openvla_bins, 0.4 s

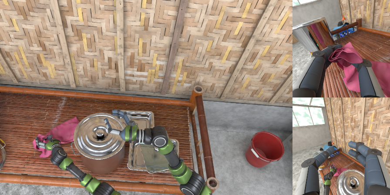R -160 90 1179, -77 -56 29, 62 -60 51, 35, tips 0 -27 146, 12 26 147, -12 26 146. L -694 270 1676, -91 -25 34, 42 -45 79, 0, tips 0 5 144, 12 -6 147, -12 -8 149. Camera 1783, 7 -59 -80

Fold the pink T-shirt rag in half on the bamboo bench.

128 128 128 128 128 128 70 128 128 128 128 128 128 128 128 128 157 149 123 122 148 138 0 128 128 128 128 128 128 128 128 128
